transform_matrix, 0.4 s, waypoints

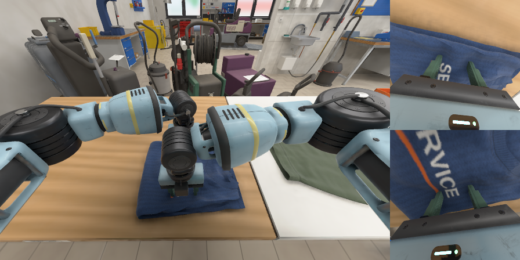R 390 34 20, 0 0 -100, 4 -100 0, 60. L 558 37 22, 0 0 -100, 5 -100 0, 60. Base. Head 0 42. Camera 215 0 437, 74 0 -67, 0 -100 0
right matrix: 0.999 0.044 -0.002 0.390 0.044 -0.999 0.004 0.034 -0.002 -0.004 -1.000 0.020; gripper: 0.060
left matrix: 0.998 0.055 0.004 0.558 0.055 -0.998 -0.001 0.037 0.004 0.001 -1.000 0.022; gripper: 0.060
base: 0.000 0.000 0.000
head: -0.001 0.733

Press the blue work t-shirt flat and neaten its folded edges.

right matrix: 0.999 0.045 -0.008 0.390 0.045 -0.999 0.005 0.034 -0.008 -0.005 -1.000 0.027
left matrix: 0.998 0.055 0.000 0.558 0.055 -0.998 -0.008 0.038 -0.001 0.008 -1.000 0.026
